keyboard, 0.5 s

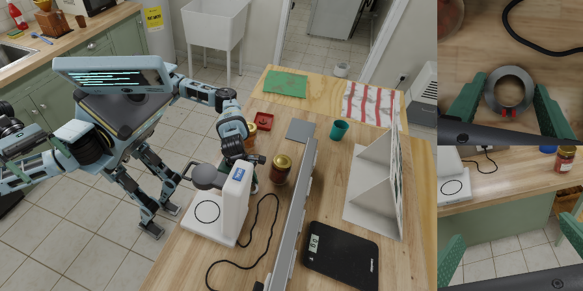R -489 567 454, 69 53 -48, -50 -13 -86, 110. L 127 832 561, 37 90 -23, -53 0 -85, 56. Base. Camera 847, 0 73 69, 100 0 0

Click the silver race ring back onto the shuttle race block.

L> r27 x10
